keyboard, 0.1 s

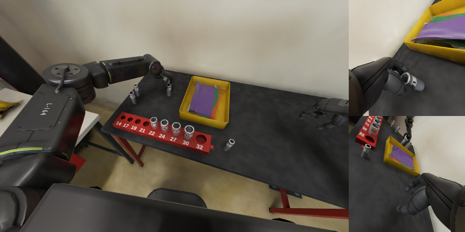R 465 326 228, 11 99 8, -61 0 80, 25, tips 12 13 105, 13 66 105, 5 37 62, -8 34 56, -18 33 50. L -36 440 561, 0 100 0, -61 0 -79, 23, tips 13 -23 104, 20 -59 105, 5 -58 105, -8 -34 48, -18 -34 44. Base. Head 8 52. Camera 503, 0 79 61, 100 0 0

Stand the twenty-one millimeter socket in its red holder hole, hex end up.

R> x1 L> r4 x15
